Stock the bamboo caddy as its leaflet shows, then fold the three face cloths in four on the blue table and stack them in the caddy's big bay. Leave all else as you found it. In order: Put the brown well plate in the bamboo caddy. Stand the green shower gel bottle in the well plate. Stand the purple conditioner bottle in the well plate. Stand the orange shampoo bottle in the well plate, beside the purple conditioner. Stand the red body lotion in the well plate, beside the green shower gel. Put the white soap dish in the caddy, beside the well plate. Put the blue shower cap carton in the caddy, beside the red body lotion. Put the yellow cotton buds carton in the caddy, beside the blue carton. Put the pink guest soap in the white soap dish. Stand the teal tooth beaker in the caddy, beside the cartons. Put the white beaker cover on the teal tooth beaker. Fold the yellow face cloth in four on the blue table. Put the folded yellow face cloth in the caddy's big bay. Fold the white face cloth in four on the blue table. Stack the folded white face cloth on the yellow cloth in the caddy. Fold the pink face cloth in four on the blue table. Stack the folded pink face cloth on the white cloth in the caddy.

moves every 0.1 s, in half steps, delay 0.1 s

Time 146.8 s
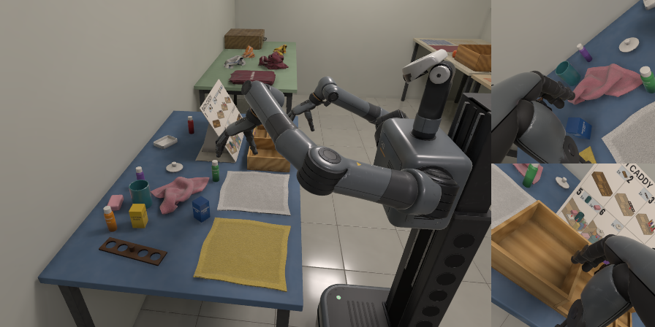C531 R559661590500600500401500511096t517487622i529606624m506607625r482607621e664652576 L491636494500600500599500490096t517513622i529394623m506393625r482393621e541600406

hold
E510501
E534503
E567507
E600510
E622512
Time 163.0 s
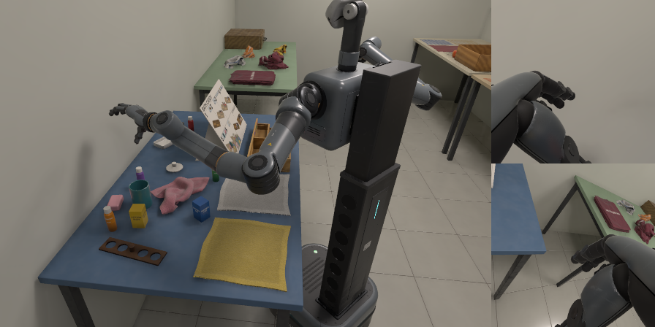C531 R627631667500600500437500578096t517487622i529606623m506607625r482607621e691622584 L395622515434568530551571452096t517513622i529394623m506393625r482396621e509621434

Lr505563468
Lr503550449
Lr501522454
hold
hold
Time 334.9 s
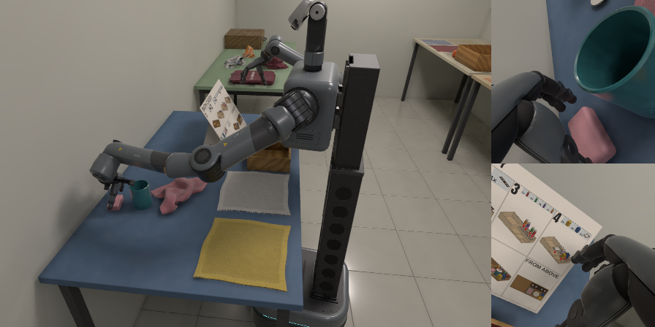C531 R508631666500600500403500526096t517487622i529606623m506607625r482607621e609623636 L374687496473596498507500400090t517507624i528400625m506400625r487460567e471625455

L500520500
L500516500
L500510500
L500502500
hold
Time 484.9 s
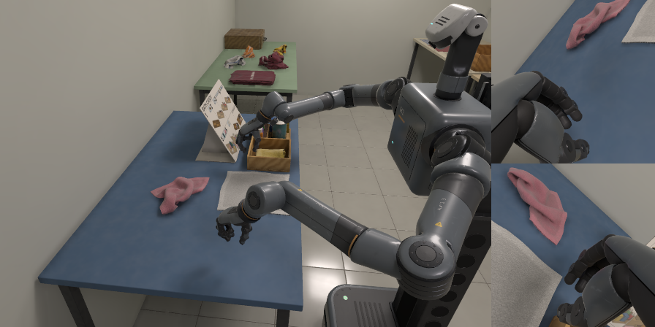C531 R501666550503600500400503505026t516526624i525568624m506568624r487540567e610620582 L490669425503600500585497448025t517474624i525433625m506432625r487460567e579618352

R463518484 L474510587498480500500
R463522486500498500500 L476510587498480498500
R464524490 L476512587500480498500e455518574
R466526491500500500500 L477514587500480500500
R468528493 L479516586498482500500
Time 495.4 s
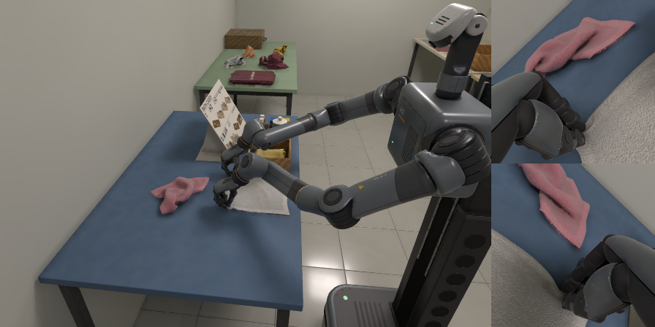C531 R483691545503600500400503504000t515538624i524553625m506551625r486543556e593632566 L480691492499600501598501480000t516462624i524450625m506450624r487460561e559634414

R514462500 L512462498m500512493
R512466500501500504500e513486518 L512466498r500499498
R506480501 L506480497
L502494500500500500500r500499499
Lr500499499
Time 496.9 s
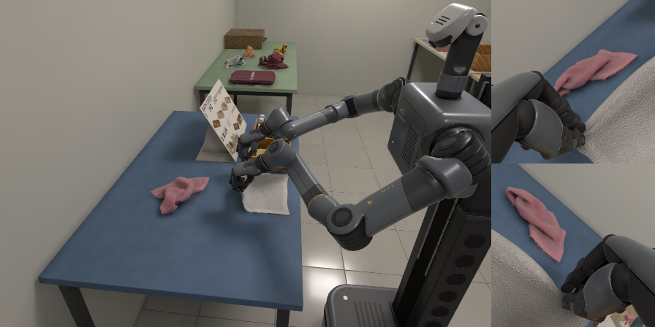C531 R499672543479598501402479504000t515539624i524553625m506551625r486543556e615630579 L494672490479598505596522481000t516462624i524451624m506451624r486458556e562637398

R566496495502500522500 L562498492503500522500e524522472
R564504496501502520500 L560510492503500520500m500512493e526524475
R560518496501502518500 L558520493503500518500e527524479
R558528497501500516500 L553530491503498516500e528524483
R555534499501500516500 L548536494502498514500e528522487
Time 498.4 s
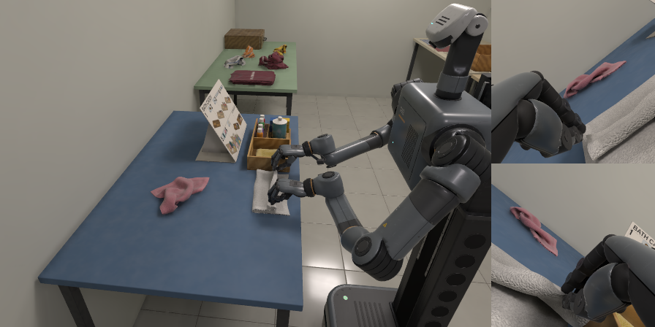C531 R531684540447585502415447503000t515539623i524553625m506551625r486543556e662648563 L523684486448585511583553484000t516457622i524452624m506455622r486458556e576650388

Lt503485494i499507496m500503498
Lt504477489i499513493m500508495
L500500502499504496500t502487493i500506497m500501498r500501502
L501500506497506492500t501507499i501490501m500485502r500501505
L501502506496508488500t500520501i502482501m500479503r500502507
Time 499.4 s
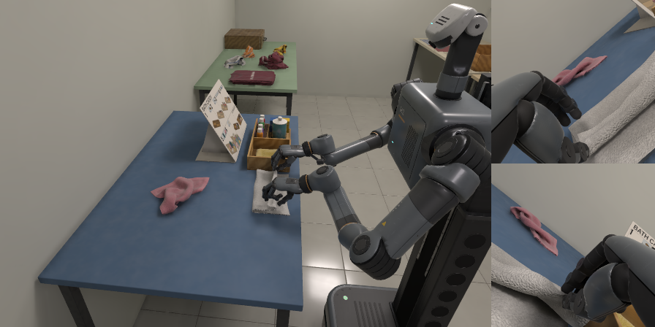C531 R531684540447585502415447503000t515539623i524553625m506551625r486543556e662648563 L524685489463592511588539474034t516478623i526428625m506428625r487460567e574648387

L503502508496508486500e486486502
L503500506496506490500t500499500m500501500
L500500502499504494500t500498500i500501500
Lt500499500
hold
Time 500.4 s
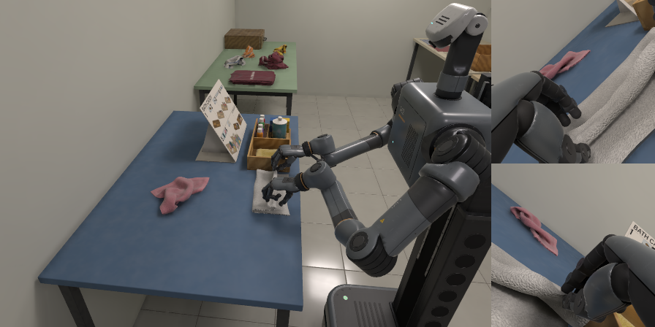C531 R531684540447585502415447503000t515539623i524553625m506551625r486543556e662648563 L526687490474596510590528467034t517478624i526428625m506428625r487460567e572646387

L504516499
L504514499
hold
hold
hold
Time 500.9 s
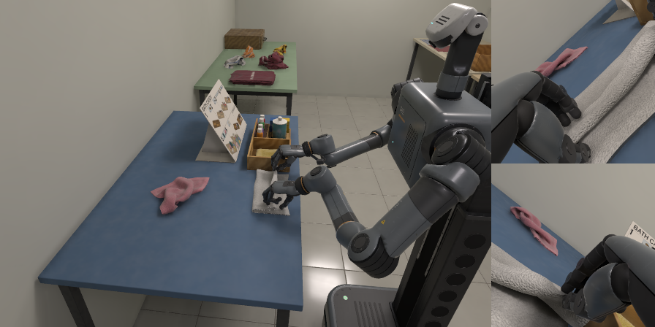C531 R531684540447585502415447503000t515539623i524553625m506551625r486543556e662648563 L526691490474596510590528467034t517478624i526428625m506428625r487460567e573647387

L496490501497498494500t500495500i499506500m500505500
L494480501496496488500
L490478502495496485500t500495500m500505500
L486486502493496483500t501495499i500504499m500503499r500500499
L482492503493496481500t501487497i499508498m500507498r500500497
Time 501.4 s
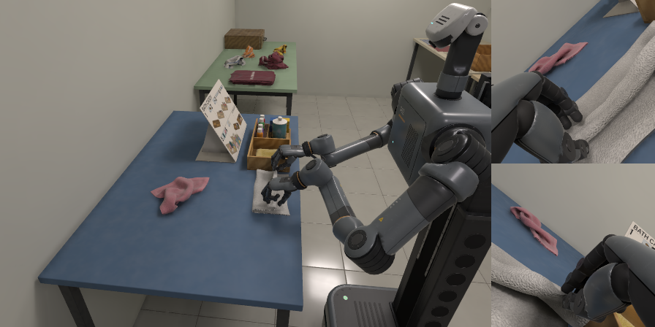C531 R531684540447585502415447503000t515539623i524553625m506551625r486543556e662648563 L524687490484599506593517469022t517472623i525435625m506434625r487460567e571645390

L481496505493496479500t500500501i500499500m500501500r500501500e477484522
L480496503493496479500t499503501m500498501r500500501e477482522
L485498505495496481500
L488506502495496485500
L496514501496498490500t500501500
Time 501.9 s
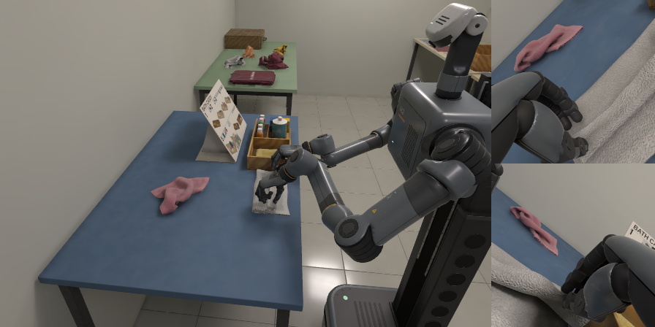C531 R531684540447585502415447503000t515539623i524553625m506551625r486543556e662648563 L521687491501600500596499472021t517472624i525434625m506434625r487460567e566642395

L498516500499500494500
L500518500
hold
L500504500
hold
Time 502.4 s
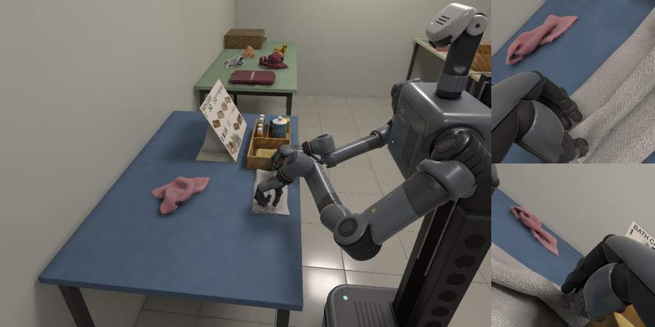C531 R531684540447585502415447503000t515539623i524553625m506551625r486543556e662648563 L520690491505600499596495472022t517472624i525434625m506434625r487460567e566643396

hold
L502500500501500504500
L502500500501500508500
L502500500501500508500
hold
hold
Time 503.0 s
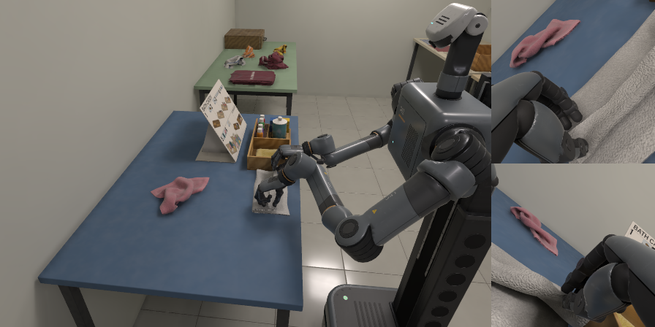C531 R531684540447585502415447503000t515539623i524553625m506551625r486543556e662648563 L520690491500600500596500472022t517472624i525434625m506434625r487460567e567643396

hold
L502502498t500495500i499506500m500506500
L504500497
L506500497t500495500i499506500m500506500
L508500499t500495500i499506500m500506500
L508500499t500495500i499506500m500506500
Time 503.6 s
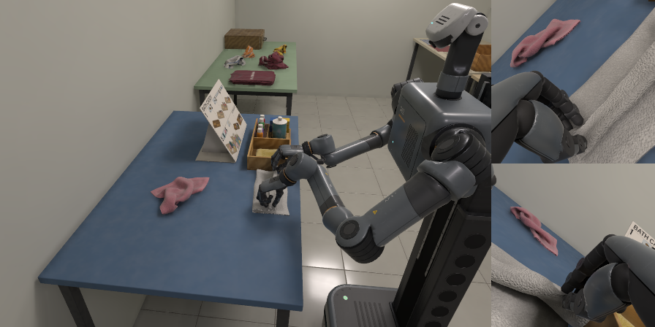C531 R531684540447585502415447503000t515539623i524553625m506551625r486543556e662648563 L521691491500600500596500472011t517467624i525440625m506440625r487460567e567643395

L506500499t500495500i499507500m500506500
Lt500495500i499507500m500506500
L502500500t500494500i499508499m500506500
Lt500493499m500507499
Lt501492498m500505498
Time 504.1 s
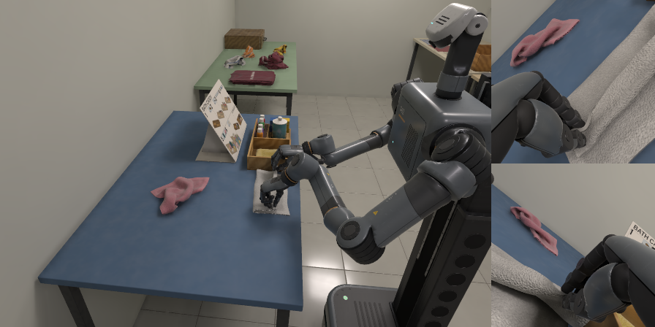C531 R531684540447585502415447503000t515539623i524553625m506551625r486543556e662648563 L522691490500600500596500472000t516464625i524447626m506448626r487460567e568644395

Lt502480493i499512496m500510495r500500498
Lt504470488i499517493m500514492r500500497
Lt504467485i499518492m500515490r500500497
Lm500514491r500500497
L500498500r500500497
R502498500 L502490498503498508500r500500497
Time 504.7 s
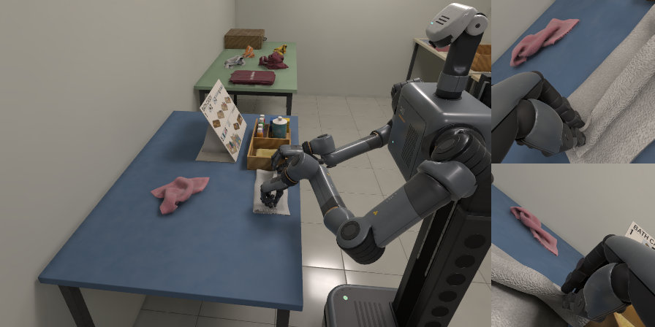C531 R531684540447585502415447503000t515539623i524553625m506551625r486543556e662648563 L522691490500600500596500472000t517462624i524448625m506451624r487459563e568644395

R504496499 L504478497505498515500r500500497
R506496499 L509476494505498519500t504469486r500500497
R508498501500500502500 L511476492506496523500e505502481
R508500501 L511482490506496523500r500499498
R508502501500500502500 L511486492506496523500
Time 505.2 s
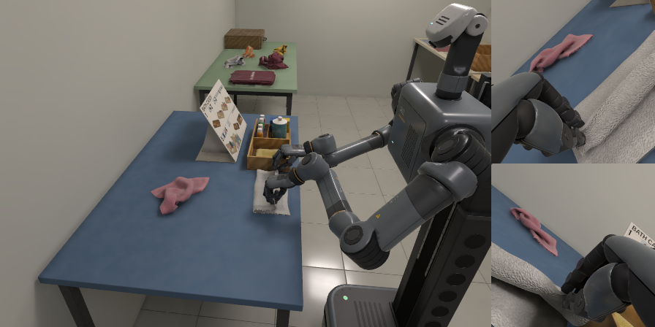C531 R532683540447584502416447503000t515539623i524553625m506551625r486543556e663647562 L524685489484599505595517475000t517462624i524448625m506451624r487459559e569645391

R506502499 L513492490506496523500
R508502499500500502500 L517494489506498523500r500499499
R508504499 L517496489506498523500
R506504501500500502500 L517500489506496525500r500499499
R504504501 L517506489506496525500
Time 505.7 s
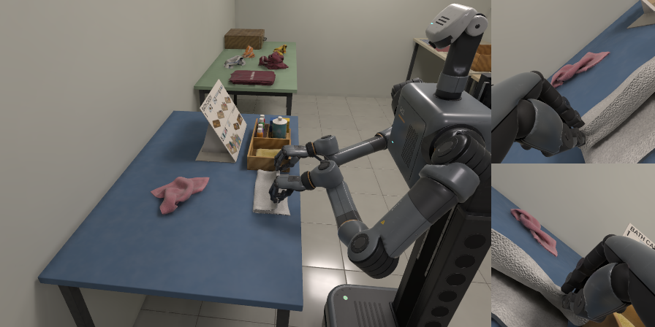C531 R534684539445584502416445503000t515539623i524553625m506551625r486543556e666648560 L527682487462592509590539479000t517462624i524448625m506451624r486458557e573647387

R502506502 L515508492504496524500
R502506502 L515510492503496522500e510506496
R502504502500502502500 L515514492505496521500e508504499
R502504502 L513514492505496519500
R502504502 L509514492502498514500
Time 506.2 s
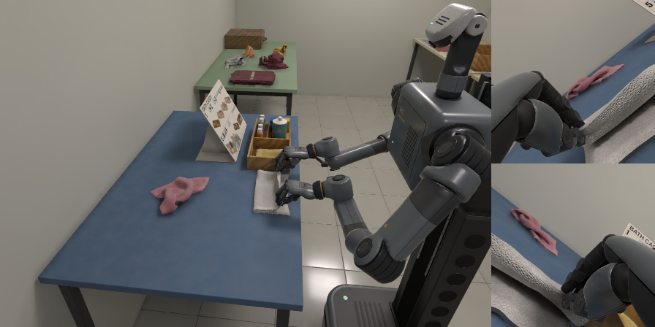C531 R535685539444583502417444503000t515539623i524553625m506551625r486543556e667650556 L531685485443581512580558484000t517462624i524447626m506452624r486457556e577649386

R501502504500500500500 L505508495
R501500504
hold
hold
R500502502t505527488i499486494 L496504499
R500506500t504518492i499493496m500493495r500499502 L494506501t502479491i499511495m500505495r500501502
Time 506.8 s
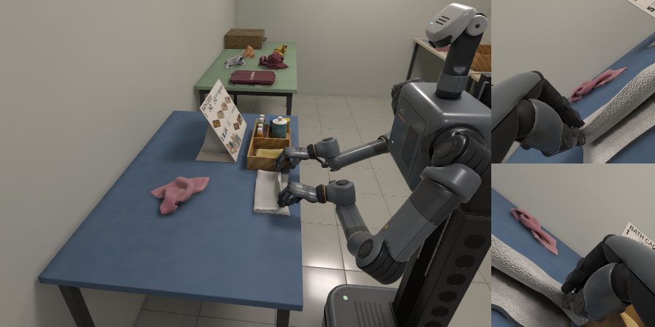C531 R535686539444583502417444503000t515539623i524553625m506551625r486543556e668650555 L532686485440579513577562485000t517462624i524447626m506452624r486457556e578650386

R498506500t502501498i501507500m500506498r500499505 Lt501498497i501495500m500492499r500501505
Rt502489500i501513500m500516500r500498509 Lt500511499i501488499m500484500r500503507
Rt501486501i501513500m500515500r500498508 Lt500514500i501486500m500484501r500502507
Rt500486501i501510500m500511500r500499505 Lt499514501i501488499m500487501r500501505
Rt500494500i500504500m500504500r500500502 L500500500500500502500t500506500i500495499m500495500
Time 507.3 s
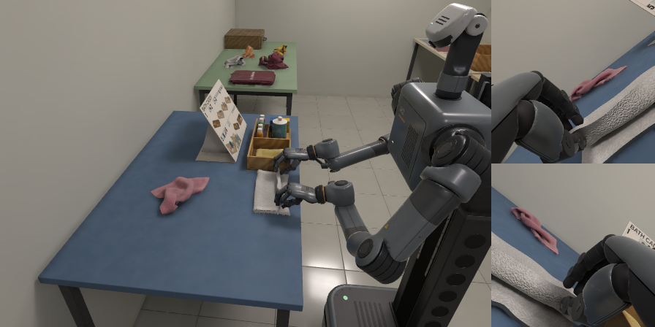C531 R535687539444583502417444503017t517531623i525564625m506564625r487540565e668651554 L531686485440579512577562485015t517469623i525437625m506437624r487460564e578651386

Rt500499500m500501500 Lt500501500
Rm500499500 Li500501500r500500501
Rm500499500
R504500499 L502500500
R514498498 L514500498
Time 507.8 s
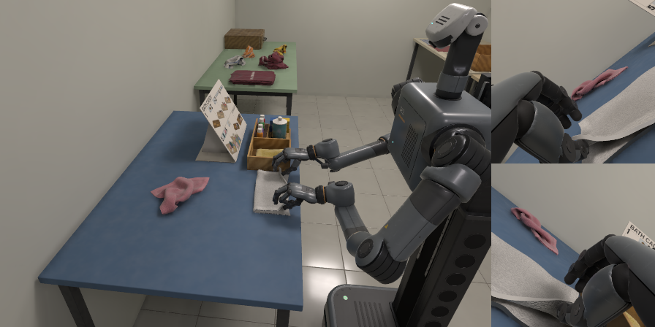C531 R535686539444583502417444503026t517526623i525568625m506568624r487540566e668651554 L531686485439578513577562485025t517474623i525432624m506432624r487460567e578651386

R528498498 L528498498500500498500
R538496496500498498500 L536494494499500496500
R539490494499496496500e531468517 L539490494499502494500
R531478493500492488500 L533480489496506488500
R518468489501488480500 L521470482495510483500e495480466
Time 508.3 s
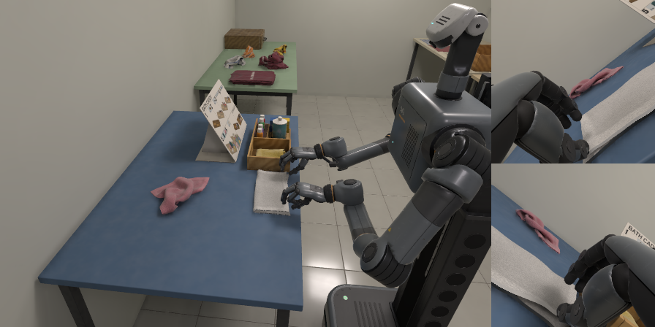C531 R543685538446584501416446502026t517526624i525568625m506568624r487540567e674647554 L540685484442581513579559484025t517474623i525433624m506432624r487460567e581652385

R510462484500488478500 L513462478495510481500e490472461
R506460485499490482500 L507462479495510483500
R502474489500492488500 L504476485
hold
R500498500500500500500
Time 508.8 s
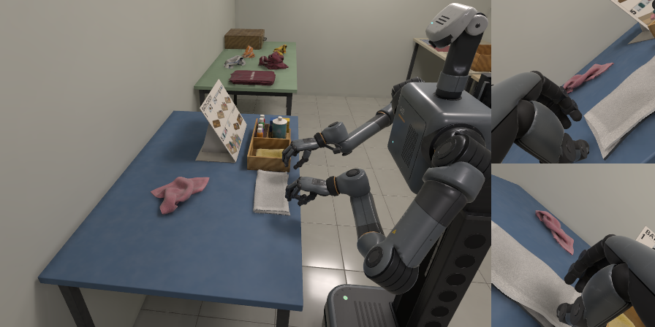C531 R546677535460592497409460494026t517526624i525568625m506568624r487540567e666627576 L543677479454588514584548476025t517474623i525433624m506432624r487460567e579646376

R500500502
hold
R500498498t500497500i500503500m500503500 L498498498500500498500
R493494495501494496500t500495500i500505500m500505500 L494494485499500496500
R485488492503488491500m500505500 L487488468499502494500
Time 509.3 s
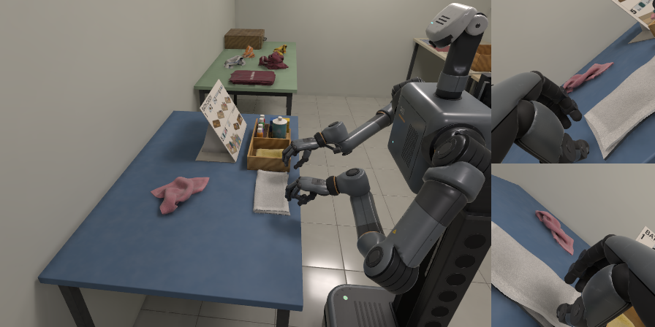C531 R546676535460592497409460494029t517524624i526569625m506569624r487540567e666627577 L542677479455588513585547476025t517474623i525433624m506432624r487460567e579646376

R478484489504482487500 L478484453497502492500
R475482484504480485500 L473480444496502490500e499456445
R472480480503476483500 L471478434496502486500e502444439
R472480478505474481500 L468478428496502486500e510436434
R472480478507474481500 L468478426496502486500e516430435
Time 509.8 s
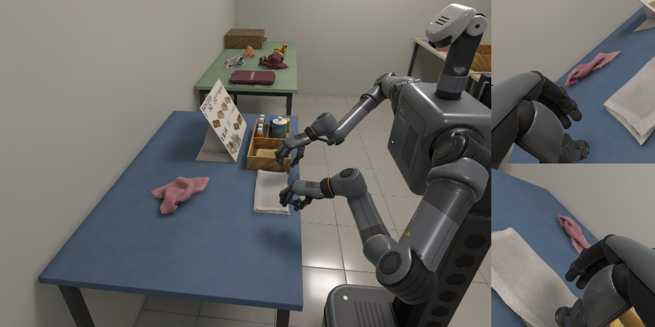C531 R539672531475597494407474473036t517521623i526573625m506573624r487540567e644606589 L535672462465593511589537472025t517474623i525433624m506432624r487460567e581633359

R474484476507474481500 L466480425496502486500e520424438
R476488476505474479500 L466480425496502486500e523418444
R477490473505474481500 L466482425496500486500e526418449
R481494471506472485500 L466486425496500490500e530420457
R483498468506468489500 L466488425497500492500
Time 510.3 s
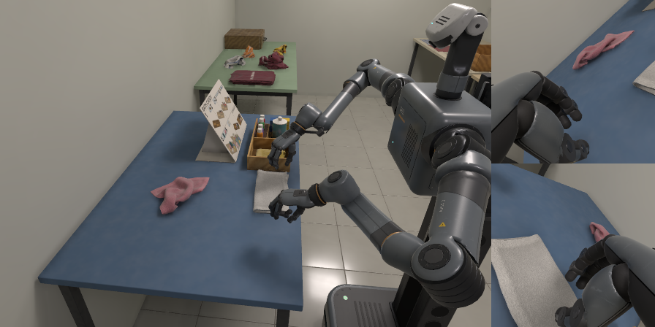C531 R533669525491600496412490453036t517521623i526573625m506573624r487540567e629597590 L527667443476597508592525470025t517474623i525433624m506432624r487460567e586616347

R482500464505468493500 L464488425499500494500
R482502462505468495500 L463490423499500494500
R482504462507468495500 L465492423497500494500
R481504460507468495500 L464492425497500496500
R483506458507468495500 L464494425499500496500
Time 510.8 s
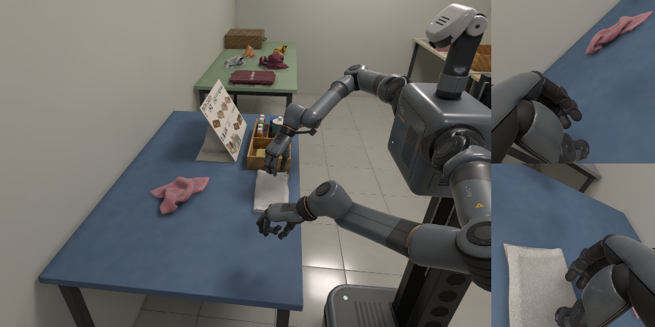C531 R528670516498600501430499429036t517521623i526573625m506573624r487540567e615602588 L518665422482598506593519469025t517474623i525433624m506432624r487460567e595597339

R483506456505468495500 L464494425499500496500
R484508454505468495500 L463494423497500496500
R488510453507470495500 L463496423497500494500
R490512453507470495500 L465500423
R490512451505468495500 L465500423499500496500
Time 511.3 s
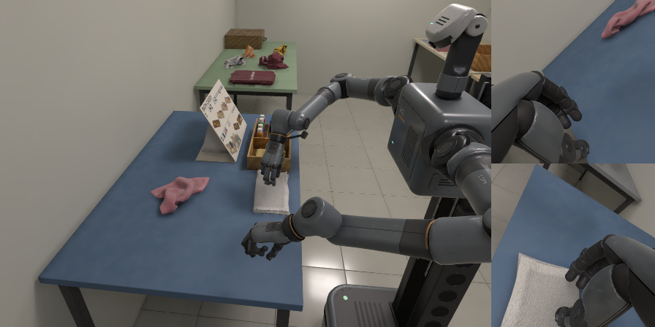C531 R524672504503600507454507411036t517521623i526573625m506573624r487540567e600609581 L508664402486599505594515469025t517474623i525433624m506432624r487460567e601586338

R494522450505468495500 L468500424
R494532450504470497500e453518461 L468500428498498498500
R495540454504474499500 L473500433497498496500
R497544458504476499500 L477498443
R499540466502480500500 L481498455
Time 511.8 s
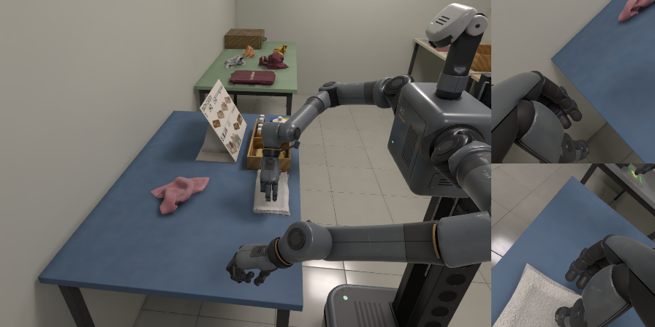C531 R522681491503599513481513403036t517521623i526573625m506573624r487540567e586614571 L500664382489599504594512469025t517474623i525433624m506432624r487460567e602582338

R498530474500486502500 L484498466
R500516486 L493500481
R501506496500498500500
hold
L500500500500500498500
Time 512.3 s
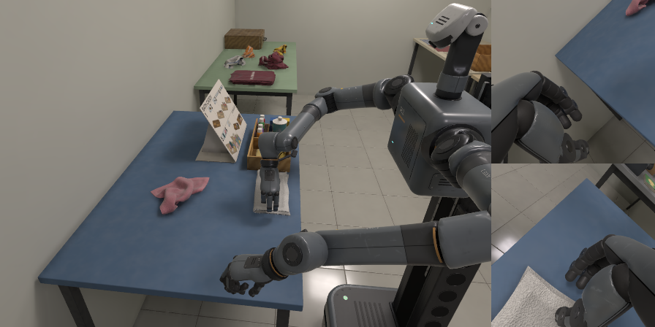C531 R522686486502599514490514402036t517521623i526573625m506573624r487540567e582618565 L497664376489599504594512469025t517474623i525433624m506432624r487460567e602582338

hold
L500500500
R500500502
R501508504
R501518504498500500500
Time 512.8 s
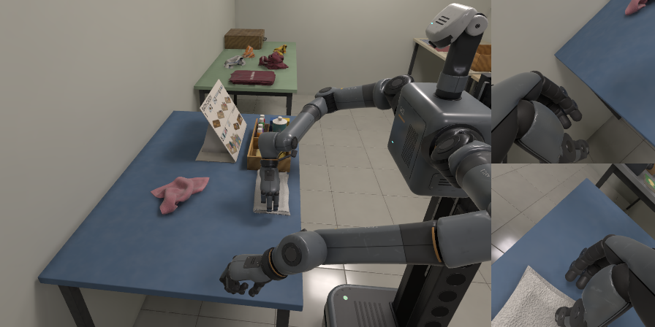C531 R522686487502599514489514402036t517521623i526573625m506573624r487540567e582618565 L497664376490599504595511469025t517474623i525433624m506432624r487460567e602582339

R499524504496500501500
R499524506496500501500
R501520506
R501516504498500500500
hold
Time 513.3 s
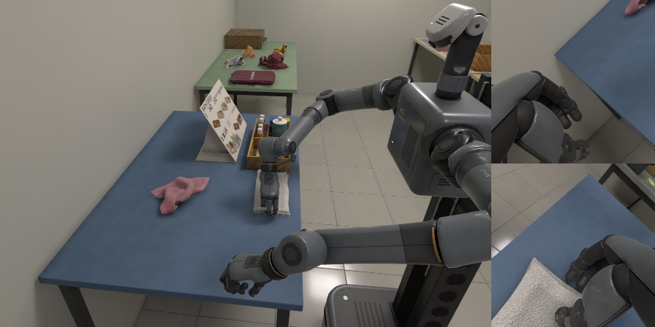C531 R522693488502599511489511401036t517521623i526573625m506573624r487540567e584621565 L497664376490599504595511469025t517474623i525433624m506432624r487460567e602582339

R500502500
R500500500
hold
hold
R500502500t499499500
hold
R500502500
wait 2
R501502506502500500500t500505500i500495500m500495500
R502502510506500499500
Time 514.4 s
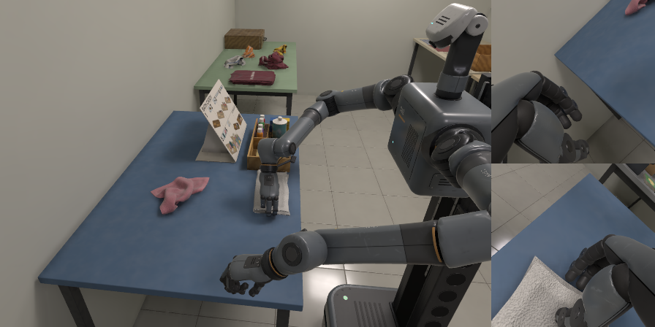C531 R522693488501599511489511401036t517521623i526573625m506573624r487540567e584622565 L497664376490599504595511469025t517474623i525433624m506432624r487460567e602582339

R500502510510500498500m500495500
R500502510510500500500t500504500i500495500m500495500
R501502508508500501500i500495500m500495500
R501502508t500504500i500495500m500495500
R501502508502500500500t500504500i500495500m500495500
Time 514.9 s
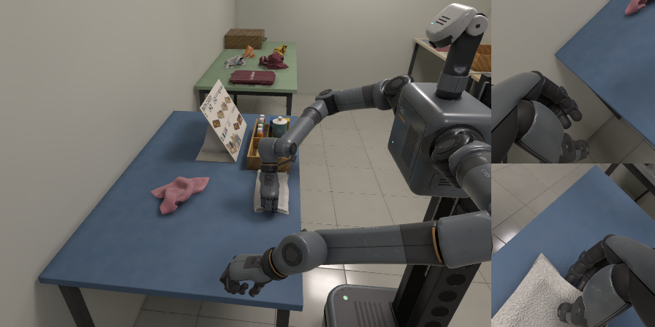C531 R522693490502598518489518402021t516527623i525565625m506564625r487540567e583620565 L497664376490599504595511469025t517474623i525433624m506432624r487460567e602582339

Rt500504500i500495500m500495500
Rt500504500i500495500m500495500
R500500502t500504500i500495500m500495500
Rt500505500i500495500m500495500
Rt500505500i499494500m500494500
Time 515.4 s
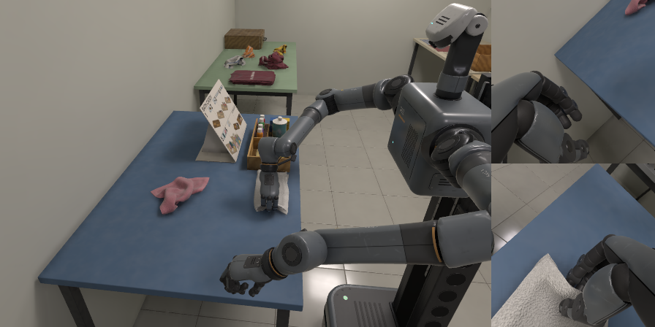C531 R522693491502598519489519402009t516532624i524558625m506557625r487540567e583620565 L497664376490599504595511469025t517474623i525433624m506432624r487460567e602582339

Rt501506500i499494500m500494500
Rt501507499i499493499m500493499
Rt501503499i499492498m500492498
Rt501515496i499491497m500492496r500500499
Rt503526491i499487495m500488493r500500497
